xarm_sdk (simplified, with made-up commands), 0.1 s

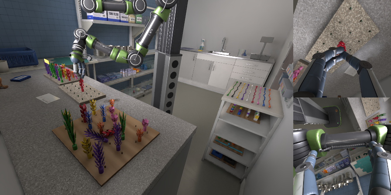R 256 -223 1550, 0 0 -100, 100 0 0, 126, tips 0 -75 146, 12 74 147, -12 74 147. L 578 106 1036, 1 0 -100, 51 86 1, 0, tips 0 3 144, 12 -4 145, -12 -3 146. Base. Camera 558 1020 1324, -40 -80 -45, -91 41 6
right.set_servo_cartesian([255.9, -223.3, 1550.1, -180.0, 0.0, 90.0])
right.set_gripper_position(850)
right.move_thumb(0.0, -74.8, 145.6)
right.move_index(11.5, 73.6, 146.7)
right.move_middle(-11.5, 73.6, 146.7)
left.set_servo_cartesian([578.4, 106.1, 1035.6, 179.6, 0.6, 149.6])
left.set_gripper_position(0)
left.move_thumb(0.0, 3.4, 144.0)
left.move_index(11.5, -4.0, 145.3)
left.move_middle(-11.5, -3.4, 145.6)
base.move(0.0, 0.0, 0.0)

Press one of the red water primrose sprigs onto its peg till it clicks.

right.set_servo_cartesian([256.9, -223.2, 1549.9, -179.9, 0.0, 90.0])
left.set_servo_cartesian([576.5, 105.7, 1022.3, 179.8, 0.3, 149.5])
left.move_thumb(0.0, -4.6, 140.0)
left.move_index(11.5, 2.0, 142.3)
left.move_middle(-11.5, 3.6, 142.6)
base.move(0.0, -0.1, 0.0)
